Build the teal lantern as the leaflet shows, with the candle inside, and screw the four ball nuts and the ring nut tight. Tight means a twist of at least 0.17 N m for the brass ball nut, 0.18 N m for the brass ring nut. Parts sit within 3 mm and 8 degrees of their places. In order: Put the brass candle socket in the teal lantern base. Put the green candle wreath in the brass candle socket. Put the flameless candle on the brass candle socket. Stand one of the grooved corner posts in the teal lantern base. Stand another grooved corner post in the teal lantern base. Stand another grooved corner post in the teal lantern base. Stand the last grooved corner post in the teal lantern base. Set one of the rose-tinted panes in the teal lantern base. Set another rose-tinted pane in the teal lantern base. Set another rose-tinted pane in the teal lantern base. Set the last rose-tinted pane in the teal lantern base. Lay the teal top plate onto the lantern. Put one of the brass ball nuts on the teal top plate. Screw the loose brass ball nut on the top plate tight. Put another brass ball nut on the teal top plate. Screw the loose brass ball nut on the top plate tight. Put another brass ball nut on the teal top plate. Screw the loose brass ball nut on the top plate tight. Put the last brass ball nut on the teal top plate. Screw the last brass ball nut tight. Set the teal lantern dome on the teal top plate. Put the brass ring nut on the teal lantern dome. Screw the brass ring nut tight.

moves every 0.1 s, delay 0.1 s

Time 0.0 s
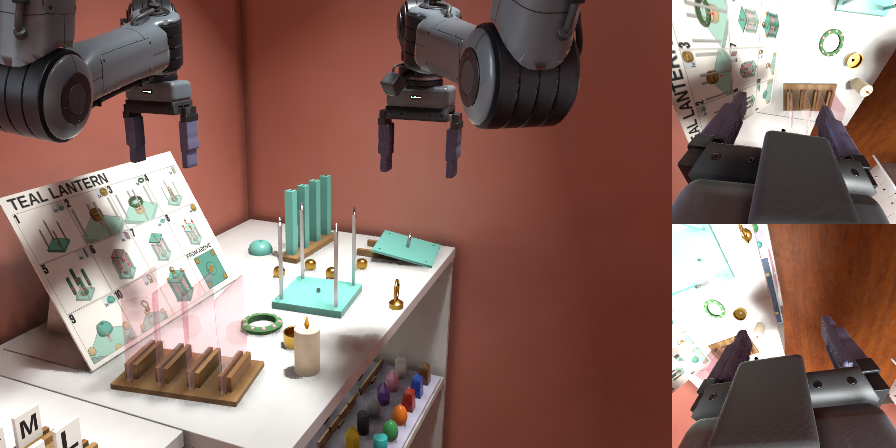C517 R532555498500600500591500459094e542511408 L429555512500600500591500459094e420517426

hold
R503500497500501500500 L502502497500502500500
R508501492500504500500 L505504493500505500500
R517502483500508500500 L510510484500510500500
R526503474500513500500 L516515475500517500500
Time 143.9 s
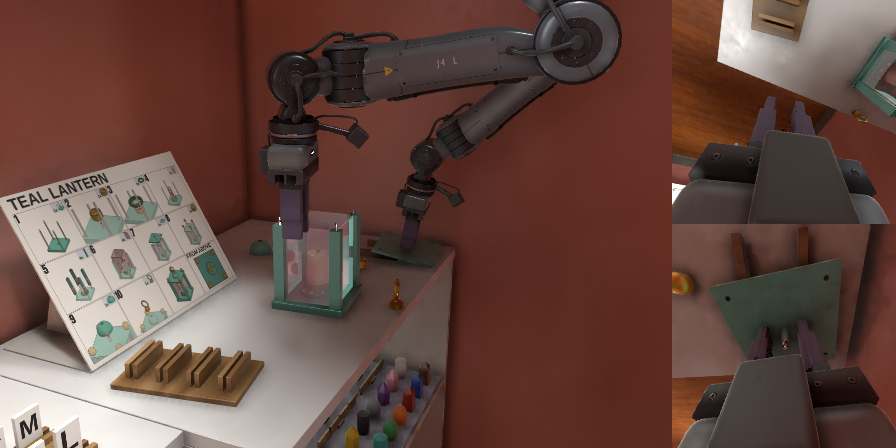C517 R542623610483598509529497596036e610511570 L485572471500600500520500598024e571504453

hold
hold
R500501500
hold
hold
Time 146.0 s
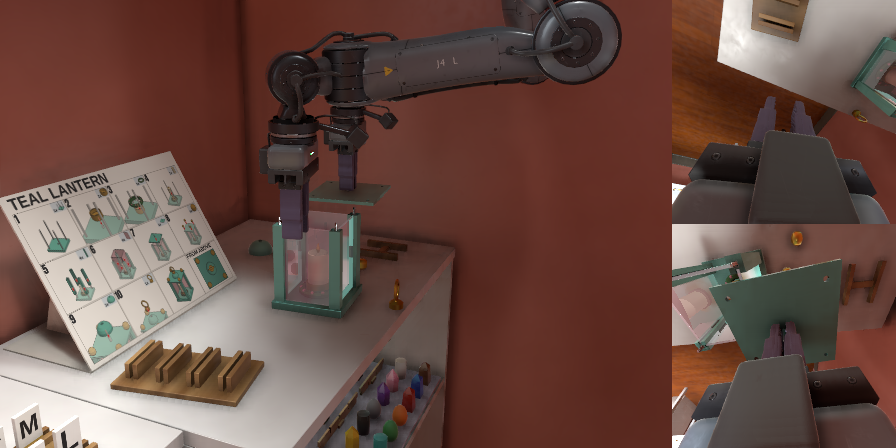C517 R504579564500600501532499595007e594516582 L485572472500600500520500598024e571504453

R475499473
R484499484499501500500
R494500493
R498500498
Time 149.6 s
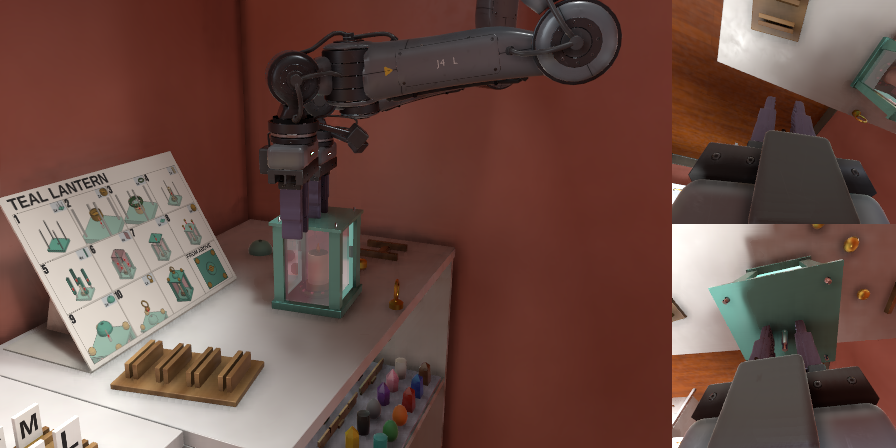C517 R491586546500600500532500595030e575518576 L485572472500600500520500598024e571504453

R500470504500497500500
R499464509500492500500
R497477523501479500500
R496496537501466500500
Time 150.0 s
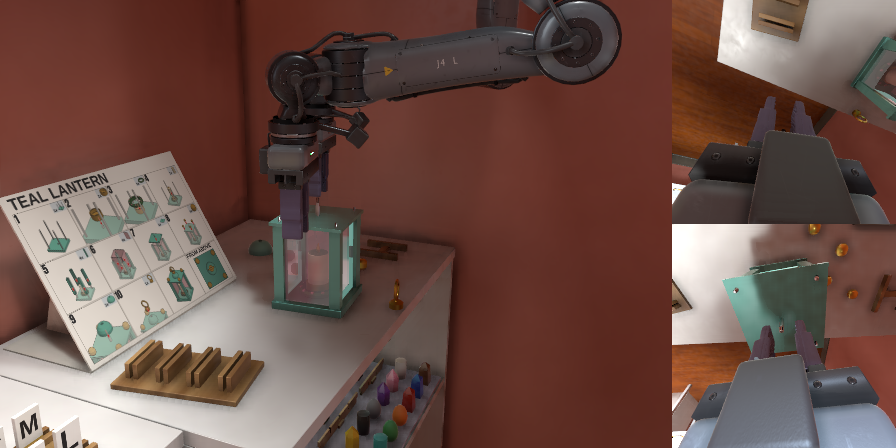C517 R491574548499600500526500596030e576518578 L485572472500600500520500598024e571504453

R496509544500460499500
R496515544500458499500
R495518544500457500500
R496520543500458500500
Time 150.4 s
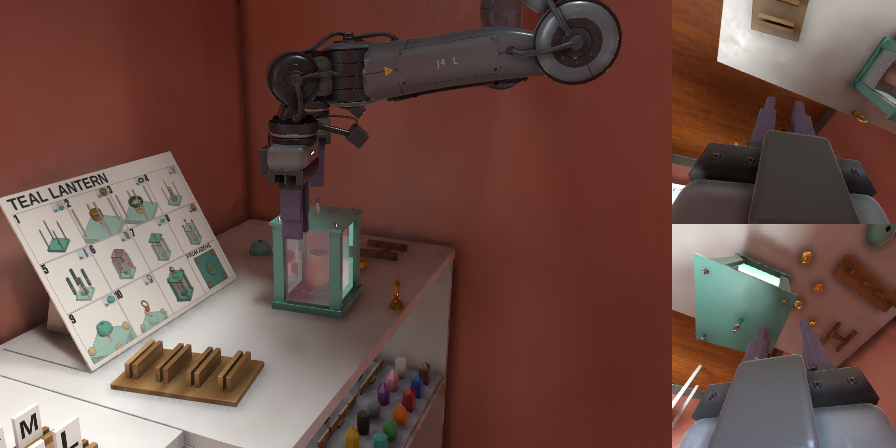C517 R489576566500600500469500595042e578518577 L485572472500600500520500598024e571504453

R496527535500458501500
R497535526500458501500
R498541520501458500500
R497545515500460500500
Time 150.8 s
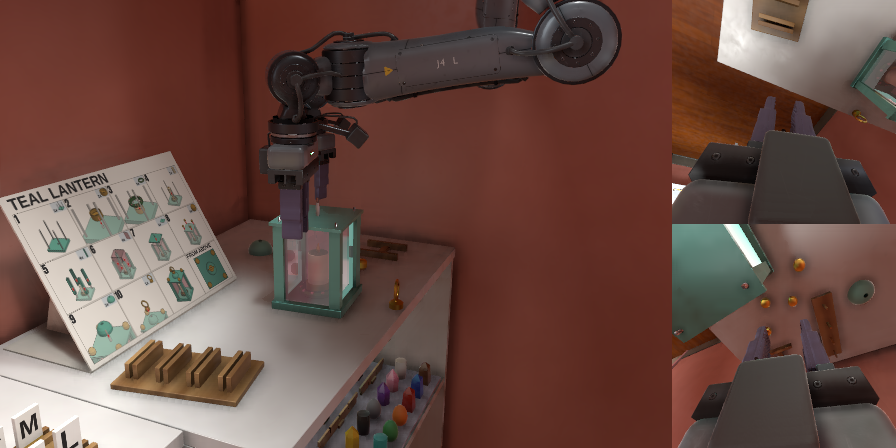C517 R487589581500600500417500556042e574518582 L485572471500600500520500598024e571504453

R498548511500468500500
R500547507500479501500
R501537504500490501500
R500522501500497500500
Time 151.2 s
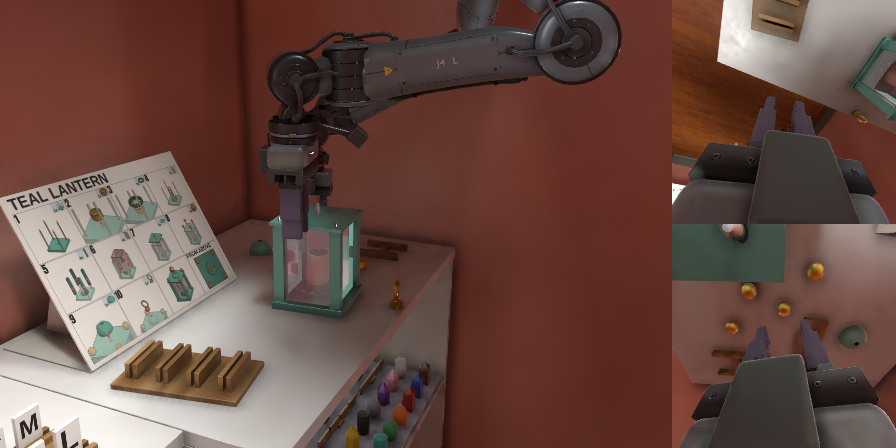C517 R486610587500600500400500510042e564515595 L485572472500600500520500598024e571504453

R499510499
hold
hold
hold
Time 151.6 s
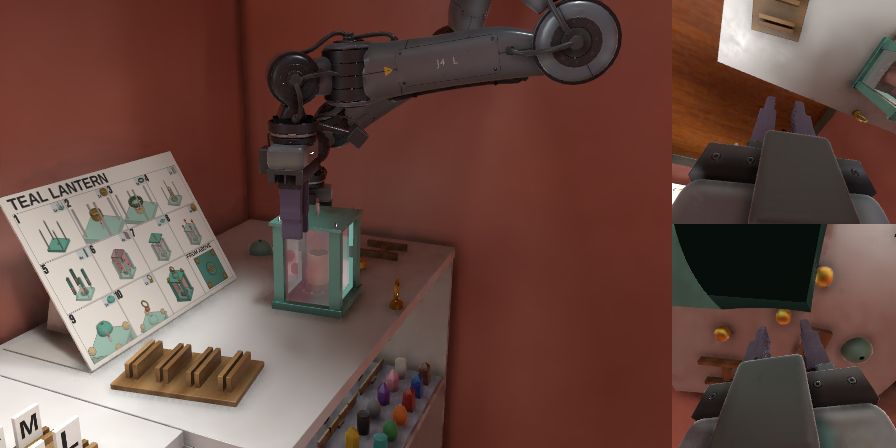C517 R486616587500600500400500507042e561514596 L485572471500600500520500598024e571504453

R500507500
R500515499
R500522498
R500526499
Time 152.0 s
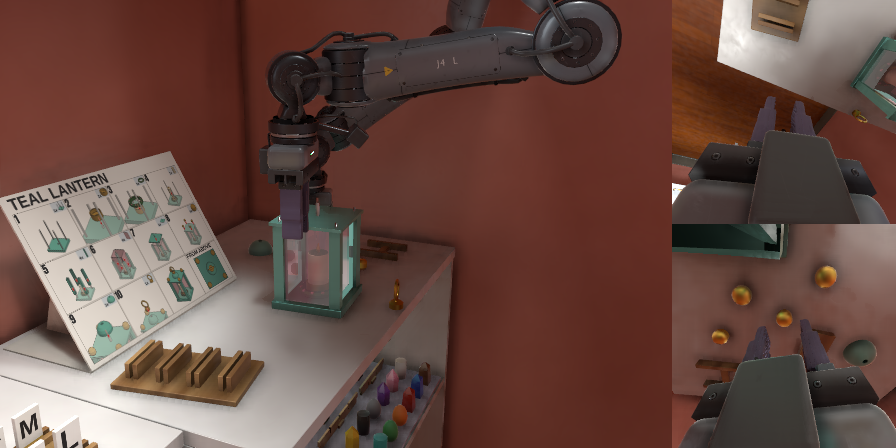C517 R486619587500600500400500507042e559514596 L485572472500600500520500598024e571504453

R499522499
R499514500500500501472
R500507500
hold
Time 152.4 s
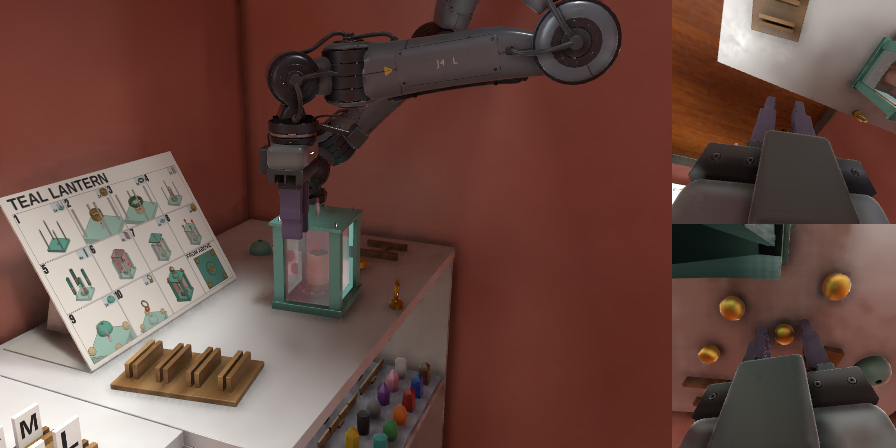C517 R486628587500600500400500507042e551512593 L485572471500600500520500598024e571504453

hold
hold
hold
hold
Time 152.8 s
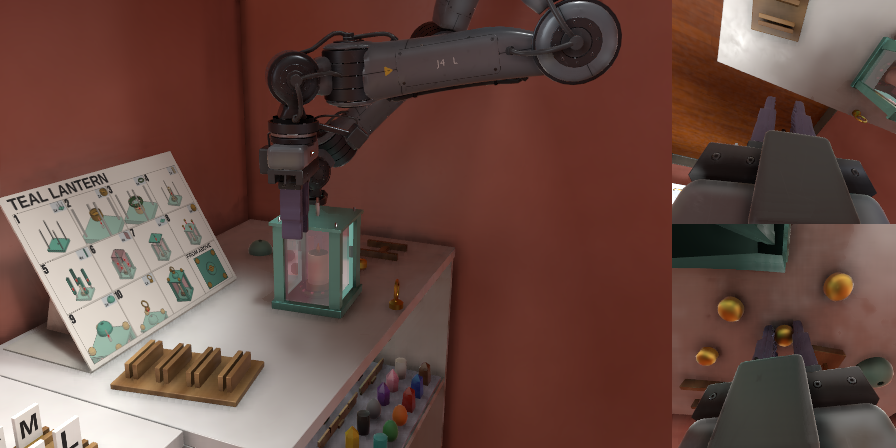C517 R486629587499600500400499507024e551512593 L485572472500600500520500598024e571504453

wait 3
R500492500
R500481500
R501466500
R500452499
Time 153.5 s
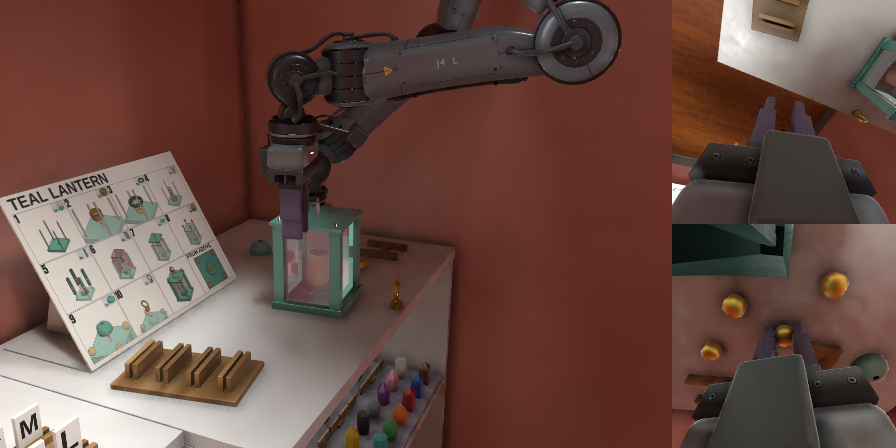C517 R486625587499600500400499507024e555513595 L485572471500600500520500598024e571504453

R501444498500496499500
R503443496500489499500e524505491
R507451491500476499500e517504488
R512462484500464499500
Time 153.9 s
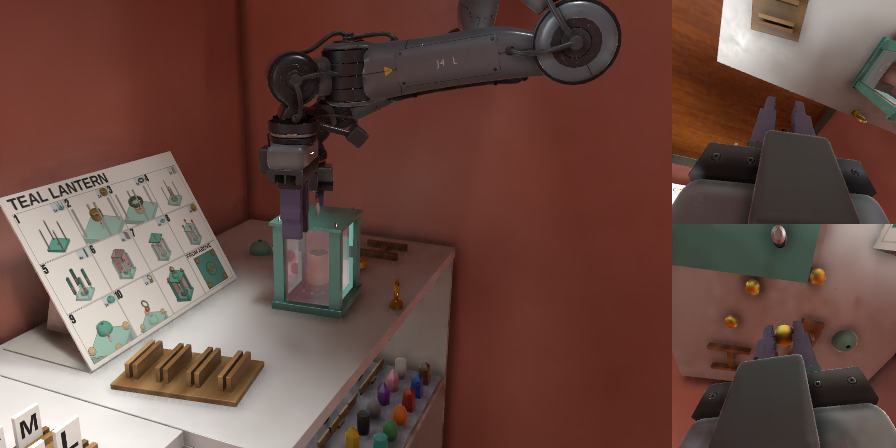C517 R486604586499600500400499502024e568515595 L485572472500600500520500598024e571504453

R513470480500458500500
R515475477500457499500
R518481474500457499500e507505473
R519485471499456499500e515505465
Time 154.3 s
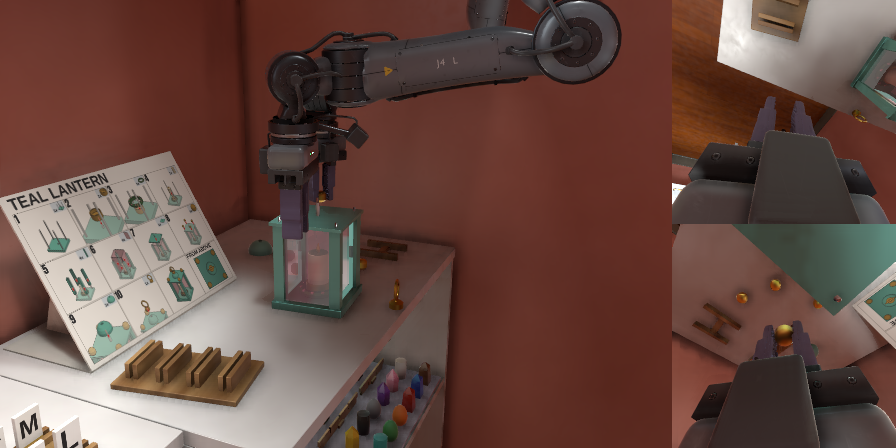C517 R493586577499600500418500443024e571516591 L485572472500600500520500598024e571504453

R521488468500456499500e519502466
R520489468500457500500e520500474
R520490470500459500500e520499479
R519491472500462500500e520498484
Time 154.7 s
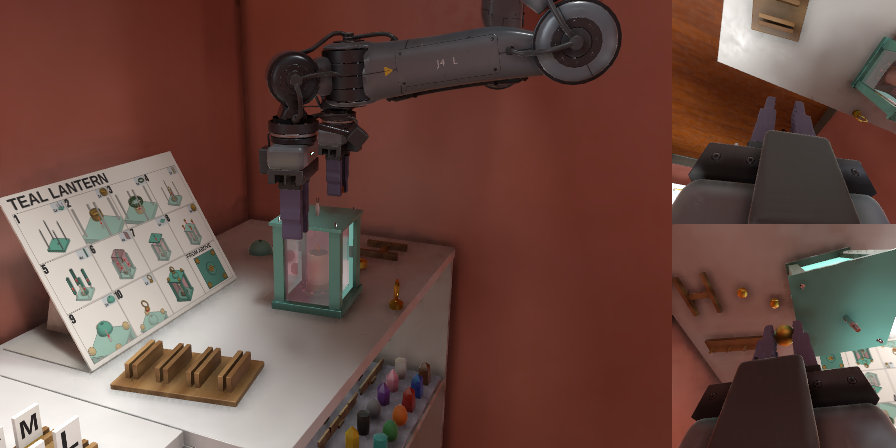C517 R502580564500600500472500404024e580518577 L485572471500600500520500598024e571504453

R514493479500471500500e515498490
R509495487500481500500e509498495
R504498494500491500500e505499498
Re502500499
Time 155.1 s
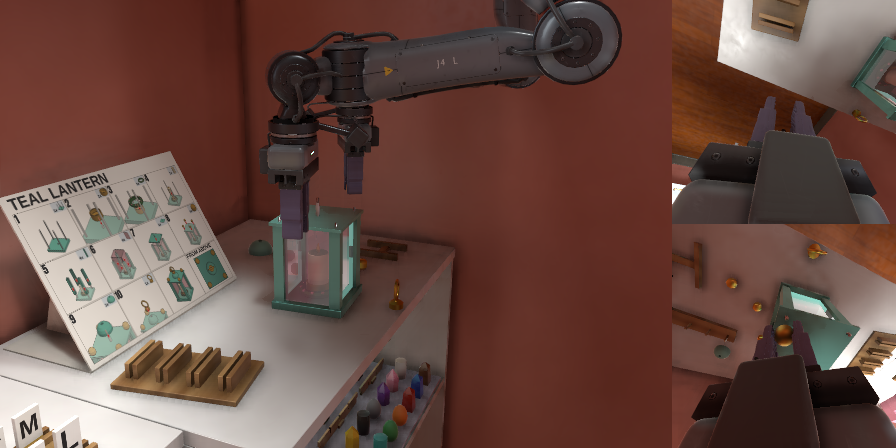C517 R508577555500600500517500401024e586517573 L485572471500600500520500598024e571504453

hold
hold
R500507499
R500514499
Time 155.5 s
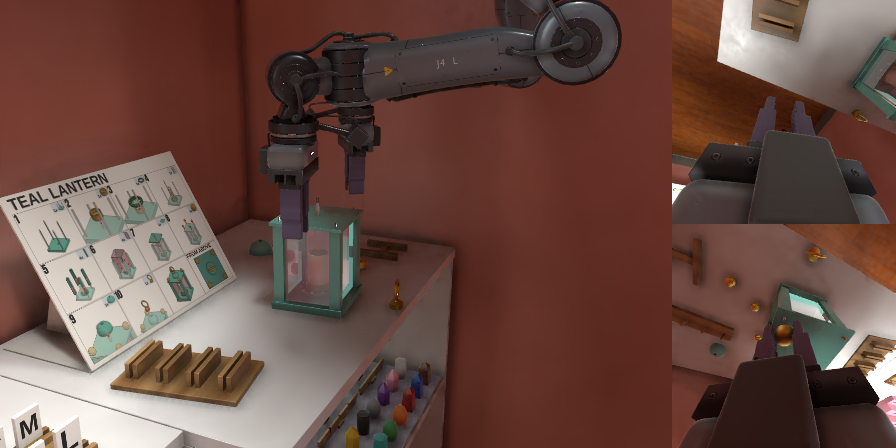C517 R509578554500600500519500402024e587517573 L485572471500600500520500598024e571504453

R500515501
R501513500
R500512500
R500510501
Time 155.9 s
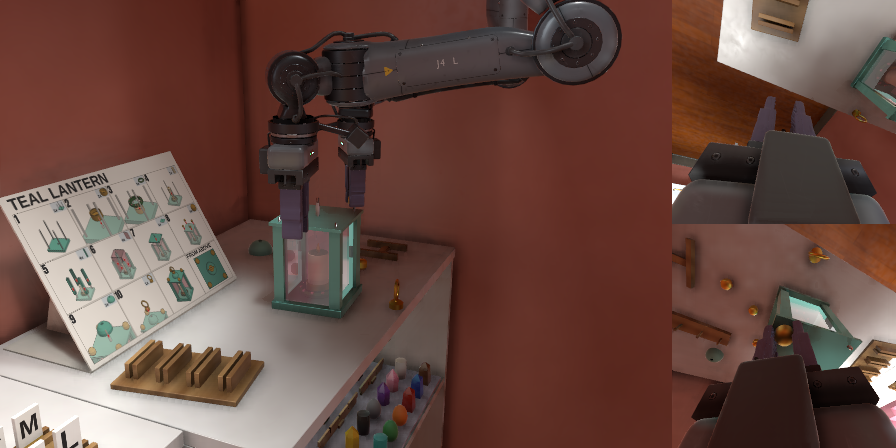C517 R509584554500600500519500402024e584517584 L485572471500600500520500598024e571504453

R500506500
hold
R500503500500500499500
hold
